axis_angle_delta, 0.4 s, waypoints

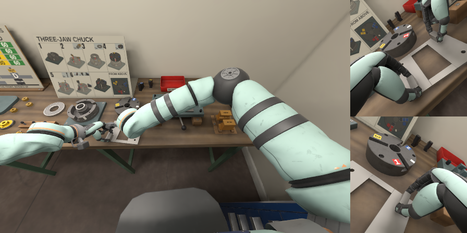R 467 133 24, 5 25 -97, 98 -21 0, 13, tips 13 22 105, 12 58 105, 5 38 53. L 414 250 24, -6 -26 -96, -98 21 0, 13, tips 13 -22 104, 12 -57 106, 5 -37 53. Base. Camera 156 -5 489, 59 -7 -80, -9 -100 2

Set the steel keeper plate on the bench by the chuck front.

right position: 0.0 -0.1 -0.3; rotation: 0.60 -0.58 -0.55 0.1; gripper: 0.0; thumb: 0.2 1.6 -0.4; index: 0.2 -1.5 -0.4; middle: 0.0 0.0 0.0
left position: 0.1 0.0 -0.3; rotation: 0.96 -0.26 0.10 0.1; gripper: 0.0; thumb: 0.1 -1.5 -0.5; index: 0.2 1.7 -0.5; middle: 0.0 0.0 0.0
base: 0.0 0.0 0.0
